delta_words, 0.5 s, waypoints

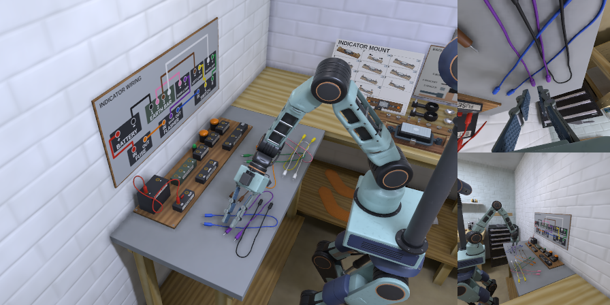R 9 962 822, -46 70 -55, 77 1 -63, 22. Base. Camera 1009, 0 63 77, 100 0 0

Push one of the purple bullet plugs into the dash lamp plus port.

R right 1 down 24 near 1 tipaway 0 close 3 B500500500
